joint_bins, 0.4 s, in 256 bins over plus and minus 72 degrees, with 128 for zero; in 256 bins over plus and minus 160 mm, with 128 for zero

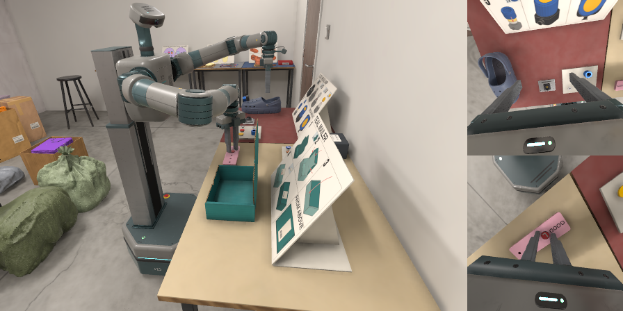R joints 91 45 -98 129 -94 84 -49, 465 -188 850, 0 0 -100, 72 69 0, 29. L joints 106 41 -92 95 -77 97 -126, 627 242 1030, 0 0 -100, 0 -100 0, 128. Torso joints 632. Base. Camera 599 -1240 1367, -11 88 -46, 99 10 -4

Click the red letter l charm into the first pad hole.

128 128 128 128 128 128 128 58 128 128 128 128 128 128 128 255 128 128 128 128
